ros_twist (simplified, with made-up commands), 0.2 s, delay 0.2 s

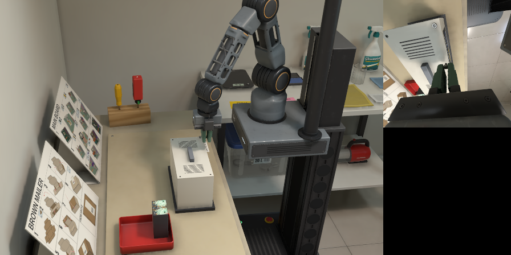R 337 178 1013, 1 0 -100, -100 0 -1, 8. Base. Camera 595 1575 1920, -12 -84 -52, -99 13 2

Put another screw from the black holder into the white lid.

twist: {linear: {x: 0.011, y: 0.236, z: 0.000}, angular: {x: 0.00, y: 0.00, z: 0.00}}
gripper: {position: 0.000}
cmd_vel: {linear: {x: 0.000, y: 0.000}, angular: {z: 0.00}}
